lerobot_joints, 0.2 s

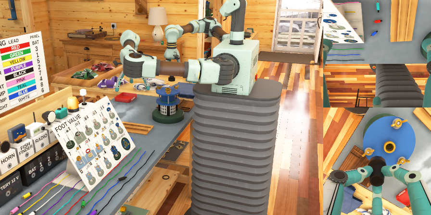R joints 115 51 -109 115 -108 102 -160, 443 -259 1060, 0 -1 -100, 99 14 0, 19, tips 0 -17 146, 14 8 146, -16 9 146. L joints 96 30 -80 95 -130 128 -41, 512 136 1083, 0 0 -100, 48 -88 -1, 142, tips 0 88 144, 76 -44 143, -76 -44 143. Torso joints 399. Base. Camera -235 1593 1601, 35 -86 -36, -93 -37 -1
{"right_j1.pos": 114.6, "right_j2.pos": 51.1, "right_j3.pos": -109.0, "right_j4.pos": 114.5, "right_j5.pos": -108.2, "right_j6.pos": 101.8, "right_j7.pos": -159.7, "right_grip.pos": 13, "right_thumb_x.pos": 0.0, "right_thumb_y.pos": -17.4, "right_thumb_z.pos": 145.7, "right_index_x.pos": 14.5, "right_index_y.pos": 8.4, "right_index_z.pos": 145.8, "right_middle_x.pos": -16.0, "right_middle_y.pos": 9.3, "right_middle_z.pos": 145.9, "left_j1.pos": 95.6, "left_j2.pos": 29.6, "left_j3.pos": -80.3, "left_j4.pos": 94.7, "left_j5.pos": -129.8, "left_j6.pos": 127.9, "left_j7.pos": -40.7, "left_grip.pos": 100, "left_thumb_x.pos": 0.0, "left_thumb_y.pos": 88.1, "left_thumb_z.pos": 143.6, "left_index_x.pos": 76.1, "left_index_y.pos": -44.0, "left_index_z.pos": 143.4, "left_middle_x.pos": -76.1, "left_middle_y.pos": -44.1, "left_middle_z.pos": 143.3, "t1.pos": 399.3, "forward.pos": 0.0, "left.pos": 0.0, "turn_left.pos": 0.0}

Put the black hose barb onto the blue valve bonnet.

{"right_j1.pos": 112.1, "right_j2.pos": 45.5, "right_j3.pos": -107.5, "right_j4.pos": 113.1, "right_j5.pos": -107.1, "right_j6.pos": 99.5, "right_j7.pos": -161.4, "right_grip.pos": 3, "right_thumb_x.pos": 0.0, "right_thumb_y.pos": -4.9, "right_thumb_z.pos": 139.9, "right_index_x.pos": -0.5, "right_index_y.pos": 0.3, "right_index_z.pos": 137.8, "right_middle_x.pos": 0.0, "right_middle_y.pos": -0.7, "right_middle_z.pos": 136.9, "left_j1.pos": 95.6, "left_j2.pos": 29.6, "left_j3.pos": -80.3, "left_j4.pos": 94.7, "left_j5.pos": -129.8, "left_j6.pos": 127.9, "left_j7.pos": -40.6, "left_grip.pos": 100, "left_thumb_x.pos": 0.0, "left_thumb_y.pos": 88.1, "left_thumb_z.pos": 143.6, "left_index_x.pos": 76.0, "left_index_y.pos": -43.6, "left_index_z.pos": 143.4, "left_middle_x.pos": -76.0, "left_middle_y.pos": -44.1, "left_middle_z.pos": 143.4, "t1.pos": 399.2, "forward.pos": 0.1, "left.pos": 0.0, "turn_left.pos": 0.0}
